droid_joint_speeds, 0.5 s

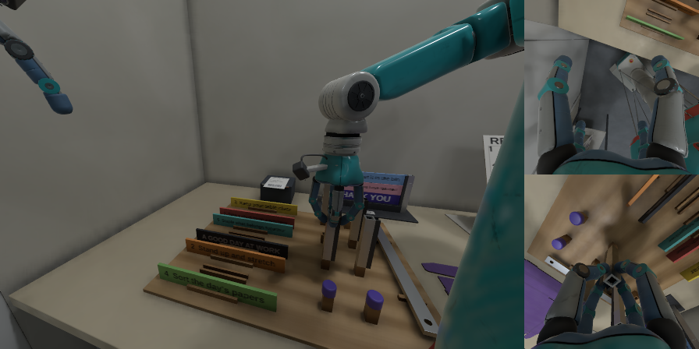R joints 47 102 -66 141 83 -67 116, 262 -388 126, -2 0 -100, 46 -89 -1, 11, tips 0 -13 123, 14 0 124, 0 11 124, -16 0 123. L joints 101 27 -65 87 -78 100 -8, 419 6 325, 0 0 -100, 0 -100 0, 126, tips 0 73 123, 73 0 123, 0 -73 123, -73 0 123. Torso joints 453. Base. Head -46 17. Camera 142 -67 311, 66 -68 -30, -72 -70 0

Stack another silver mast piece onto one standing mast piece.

[0.16, 0.18, 0.15, 0.03, 0.35, -0.13, -0.14, 1.00, 0.000, 0.000, 0.000, 0.000, 0.000, 0.000, 0.000, 0.000, 0.000, 0.000, 0.000, 0.000, 0.00, 0.00, 0.00, 0.00, 0.00, 0.00, 0.00, 0.00, 0.000, 0.000, 0.000, 0.000, 0.000, 0.000, 0.000, 0.000, 0.000, 0.000, 0.000, 0.000, 0.000, 0.000, 0.000, 0.000, 0.00, 0.00]
